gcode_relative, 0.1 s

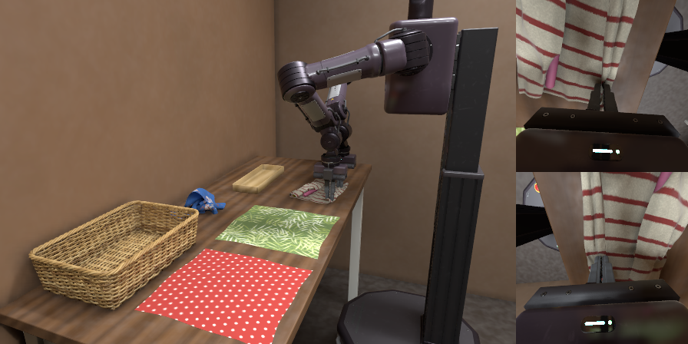R 291 -71 15, 0 0 -100, 100 0 0, 2. L 298 81 14, 0 0 -100, -100 0 0, 5. Base. Camera 28 1334 489, 38 -88 -29, -92 -39 -3

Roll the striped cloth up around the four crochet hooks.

T1 G91 G1 X-1.7 Y-0.3 Z0.3 A0.0 B0.0 C0.0 S3.9
T2 G91 G1 X-1.3 Y0.1 Z0.3 A0.0 B0.0 C0.0 S4.7
